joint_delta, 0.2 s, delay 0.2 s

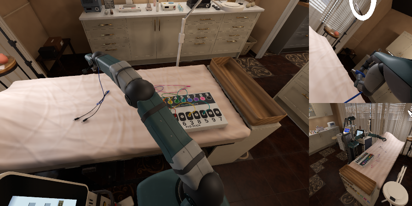R joints -26 58 44 17 1, 818 386 295, 36 19 -91, 83 38 40, 0, tips 18 36 106, 18 57 108, 6 45 62. Torso joints 620. Base. Head -12 49. Camera 17 157 798, 64 -14 -75, -21 -98 0

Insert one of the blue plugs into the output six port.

R487384602451491500t501510495i502489494m500500500 B500500500
